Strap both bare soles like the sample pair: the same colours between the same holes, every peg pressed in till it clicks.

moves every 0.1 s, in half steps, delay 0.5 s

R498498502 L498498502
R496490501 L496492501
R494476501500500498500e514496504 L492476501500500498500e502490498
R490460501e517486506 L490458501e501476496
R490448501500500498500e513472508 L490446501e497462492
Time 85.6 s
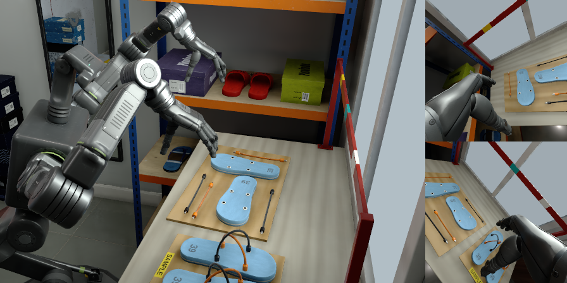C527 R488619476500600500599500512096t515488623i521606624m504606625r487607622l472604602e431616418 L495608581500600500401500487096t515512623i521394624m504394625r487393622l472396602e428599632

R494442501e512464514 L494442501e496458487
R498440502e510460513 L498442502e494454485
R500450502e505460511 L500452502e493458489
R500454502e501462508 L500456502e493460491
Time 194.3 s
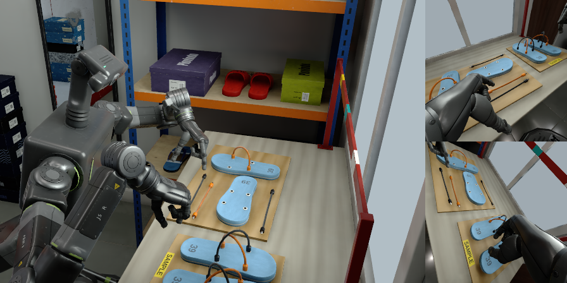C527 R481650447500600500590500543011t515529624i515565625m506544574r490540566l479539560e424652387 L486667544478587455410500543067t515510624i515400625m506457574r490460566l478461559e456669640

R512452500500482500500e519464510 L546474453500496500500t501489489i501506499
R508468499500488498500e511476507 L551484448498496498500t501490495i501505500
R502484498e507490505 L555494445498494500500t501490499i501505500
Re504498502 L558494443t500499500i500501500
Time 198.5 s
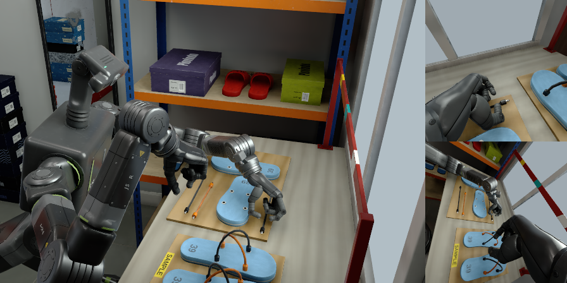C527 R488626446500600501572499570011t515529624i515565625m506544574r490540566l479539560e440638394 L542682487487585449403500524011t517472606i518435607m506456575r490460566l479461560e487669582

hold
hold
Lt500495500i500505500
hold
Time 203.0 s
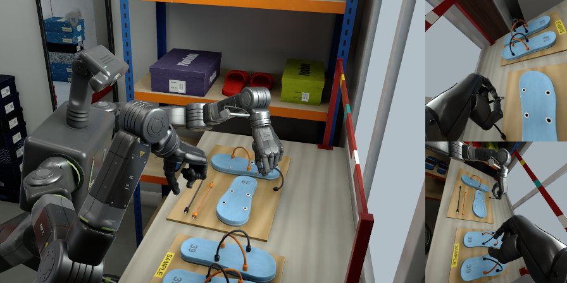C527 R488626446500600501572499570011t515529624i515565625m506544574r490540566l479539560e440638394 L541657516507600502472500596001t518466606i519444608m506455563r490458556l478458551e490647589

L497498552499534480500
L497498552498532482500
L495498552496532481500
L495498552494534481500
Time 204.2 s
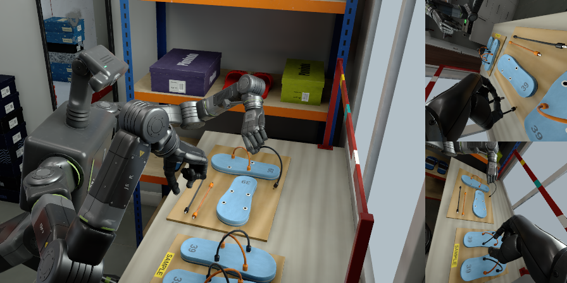C527 R488626446500600501572499570011t515529624i515565625m506544574r490540566l479539560e440639394 L541657547543588478543501590001t518466606i519444608m506455563r490458556l478458551e482655613

L497518542486532486500
L497528536485534488500
L498534530483534488500
L498542528483534490500
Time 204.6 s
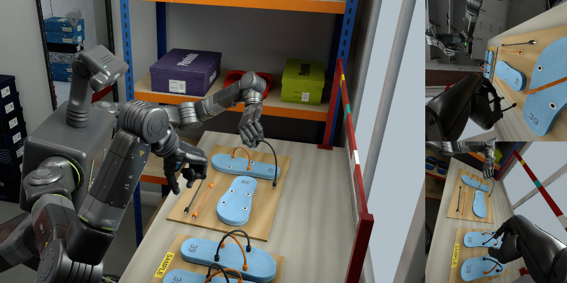C527 R488626446500600501572499570011t515529624i515565625m506544574r490540566l479539560e440639394 L541657557546579460563502577001t518466606i519444608m506455563r490458556l478458551e479659618

L497542526483532490500
L497540524483530490500e503500494
L497540522485526492500e505492495
L498532518491518495500e505494493
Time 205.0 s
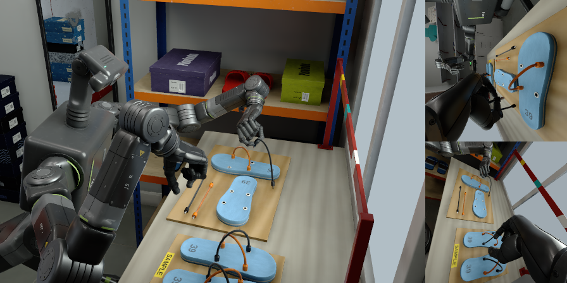C527 R488626446500600501572500570011t515529624i515565625m506544574r490540566l479539560e440639394 L541661564542570442580503560001t518466606i519444608m506455563r490458556l478458551e478662619

L497528512494512497500
L497522506496506499500
L498514502
hold
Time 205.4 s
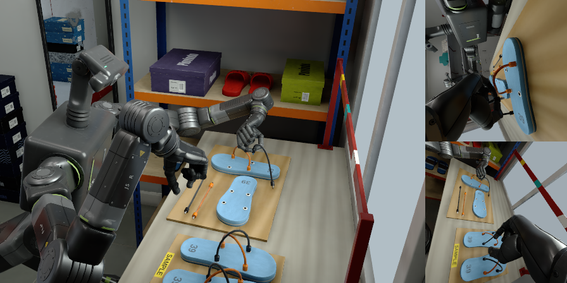C527 R488626446500600501572500570011t515529624i515565625m506544574r490540566l479539560e440639394 L540670569531558425591503540001t518466606i519444608m506455563r490458556l478458551e478664618

hold
hold
hold
L498502500494500501500
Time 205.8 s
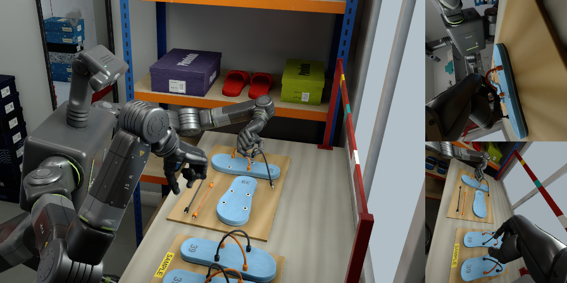C527 R488626446500600501572500570011t515529624i515565625m506544574r490540566l479539560e440638394 L540675571526554420594503533001t518466606i519444608m506455563r490458556l478458551e478664616

L500506500488500502500
R498498502 L498508500490500503500
L498506500
L498506500
L498508500
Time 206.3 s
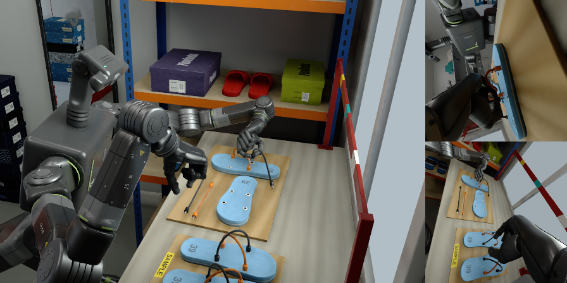C527 R488626446500600501572500570011t515529624i515565625m506544574r490540566l479539560e440638394 L540676571526554420594503533001t518466606i519444608m506455563r490458556l478458551e478665616

hold
hold
hold
hold
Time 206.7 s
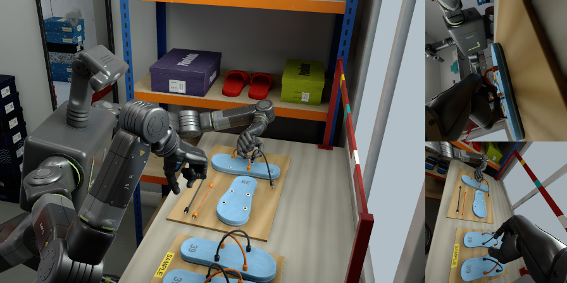C527 R488626446500600501572500570011t515529624i515565625m506544574r490540566l479539560e440638394 L540677570525550417594507533001t518466606i519444608m506455563r490458556l478458551e478666616

hold
hold
hold
hold
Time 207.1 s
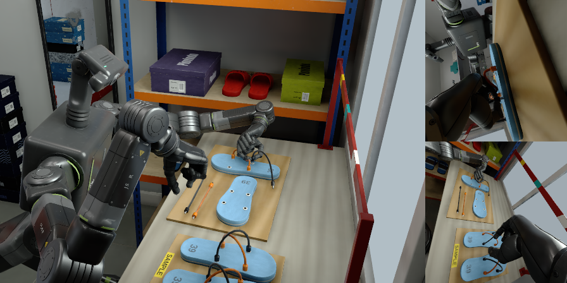C527 R488626446500600501572500570011t515529624i515565625m506544574r490540566l479539560e440638394 L540678570525550417594507533001t518466606i519444608m506455563r490458556l478458551e478667615

hold
L498500502500502502500t501488494i501511493
L498502502t502483490i503516489
L498502500498500502500t503482490i504517489e502494500
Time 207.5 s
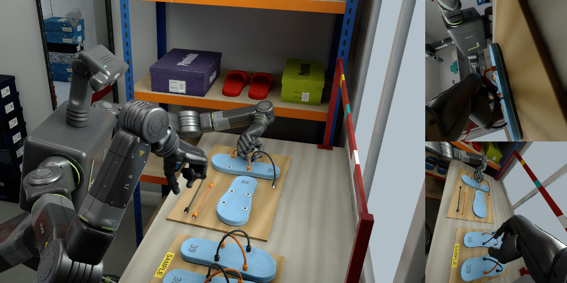C527 R488626446500600501572500570011t515529624i515565625m506544574r490540566l479539560e440638394 L540678570525550417594507533001t518466606i519444608m506455563r490458556l478458551e478667615

L498504500498500502500r500499500e500496502
L498504500498500502500e502496500
L498504500500500502500
L498502500500500502500
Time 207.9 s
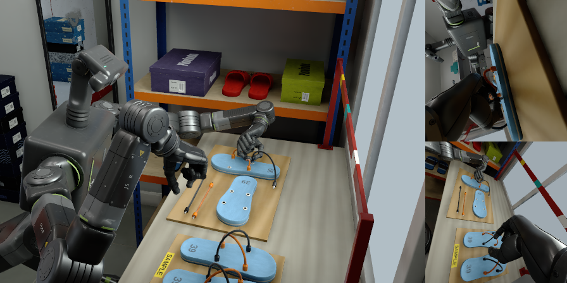C527 R488626446500600501572500570011t515529624i515565625m506544574r490540566l479539560e440638394 L540678570524550417594507532001t517466606i518444608m506455563r490458556l478458551e479666615

hold
hold
hold
hold
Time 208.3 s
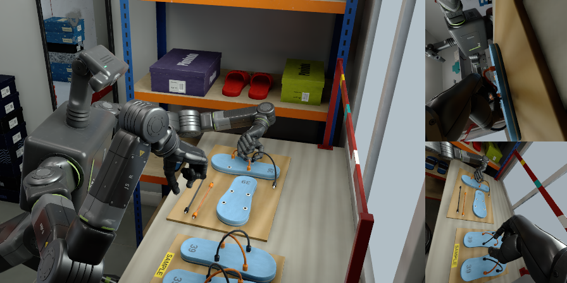C527 R488626446500600501572500570011t515529624i515565625m506544574r490540566l479539560e440639394 L540679570523550416594509532001t517466606i519444608m506455563r490457556l478458551e479665615

L498504500500500502500t503480488i504518487
L498508500t503479487i504519486
L498512500498498504500
L500514502e502496498
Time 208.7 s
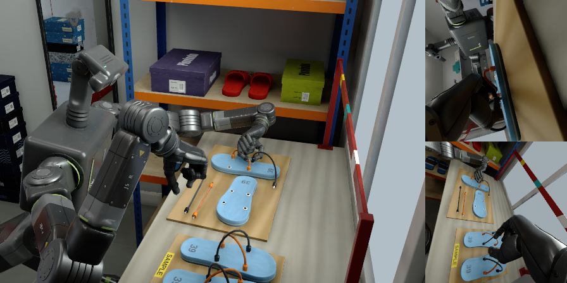C527 R488626446500600501572500570011t515529624i515565625m506544574r490540566l479539560e440639394 L540679570523550416594510532001t517466606i519444608m506455563r490457556l478458551e479665615

L500514502499500504500e502492498
L500512502499500504500e504492497
Le504498497
L500510500500500502500
L500512500500500502500
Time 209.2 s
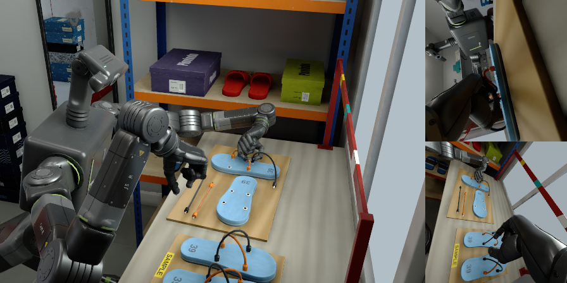C527 R488626446500600501572499570011t515529624i515565625m506544574r490540566l479539560e440639394 L540680570523550416594511532001t517465606i519444608m506455563r490457556l478458551e479665615

hold
hold
L500504500
L500500500t504480488
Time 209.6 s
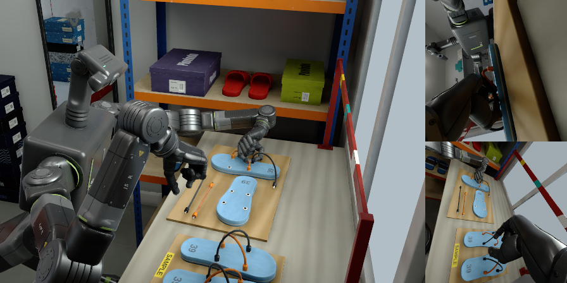C527 R488626446500600501572499570011t515529624i515565625m506544574r490540566l479539560e440638394 L540681570522550416594513532001t516465606i519443608m506455563r490457556l478458551e480663614

L500498500t503486492i503514491m500500502r500501502l500501501
Lt502497498i500501497m500501506r500504504l501503503
Lt501506501i499492499m500501510r500502508l501502507
Lt501508502i499491500r500501507
